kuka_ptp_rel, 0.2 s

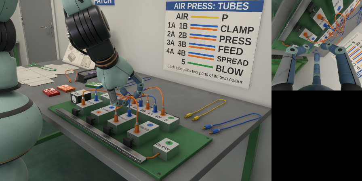R joints 89 27 122 60 52 -140, 136 -407 161, 59 3 -80, 80 4 59, 27, tips 0 -21 147, 19 10 147, -19 11 147. Torso joints 292. Base. Camera -382 -778 406, 78 52 -34, 55 -83 0

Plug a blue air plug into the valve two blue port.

PTP_REL {A1 -3.46, A2 -4.94, A3 5.33, A4 2.62, A5 -1.69, A6 0.62}
GRIP(27.6)
